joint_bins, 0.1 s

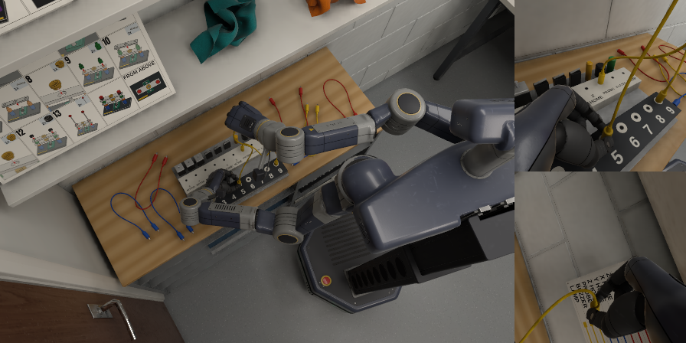R joints -65 97 -88 24 37 -70 39, 374 434 400, 50 -6 -86, 59 75 29, 2, tips 17 35 124, 17 58 126, 7 45 63, -10 43 56, -22 41 51. L joints 84 34 -25 51 63 -106 -52, 312 470 62, -10 -68 -72, -99 13 2, 1, tips 17 -35 123, 16 -57 125, 7 -45 62, -10 -43 56, -22 -42 51. Torso joints 639. Base. Camera -116 538 1444, 31 -10 -95, -30 -96 1

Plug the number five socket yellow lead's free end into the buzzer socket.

128 128 128 128 128 128 128 1 128 128 128 128 128 128 128 128 128 128 128 128 128 128 128 128 127 128 127 127 129 127 0 128 128 128 128 128 128 128 128 128 128 128 128 128 128 128 128 128 128 128
